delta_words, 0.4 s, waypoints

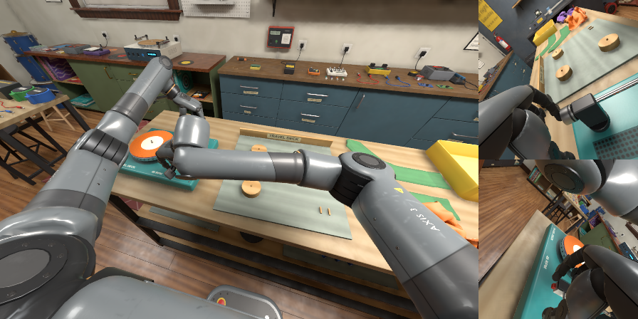R -206 399 347, -1 99 15, -88 -9 46, 25, tips 17 19 123, 26 77 125, 6 44 75, -13 40 66. L -192 396 599, 4 100 2, -100 4 4, 31, tips 17 -14 123, 26 -78 125, 6 -44 74, -13 -40 66. Base. Camera 514, 0 72 70, 100 0 0

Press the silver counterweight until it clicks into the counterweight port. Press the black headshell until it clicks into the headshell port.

R right 18 up 48 near 17 tipaway 0 open 15t500489500i501509500m500500500r500500499 L left 22 up 48 away 7 tipaway 0 open 8t500505500i500494500m500500500r500500499 B500500500
